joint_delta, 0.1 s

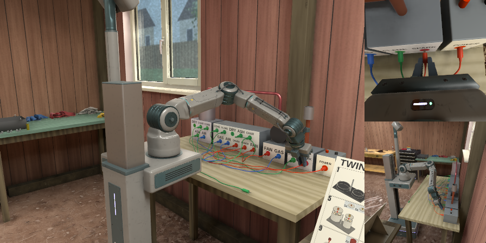R joints 8 75 -62 87 105 63 -95, 585 -417 46, 49 -6 -87, -12 -99 1, 12. Torso joints 570. Base. Camera -765 -890 522, 71 67 -19, 68 -73 -2

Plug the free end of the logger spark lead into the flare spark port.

R502503505484508490506496 B500500500
